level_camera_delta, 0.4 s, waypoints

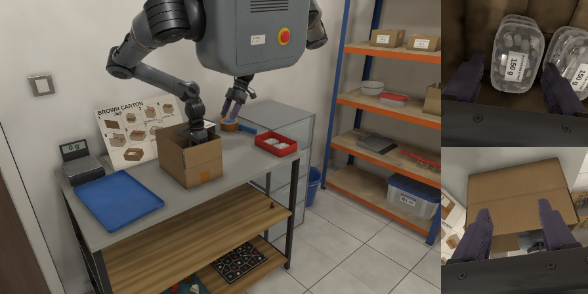R 18 489 1327, -43 85 -32, 59 0 -80, 57. L -119 616 1185, 0 100 0, -59 0 81, 70. Base. Camera 714, -2 44 90, 100 3 0

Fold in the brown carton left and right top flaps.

R492497481502500498500 L489408507501500500500 B500500500
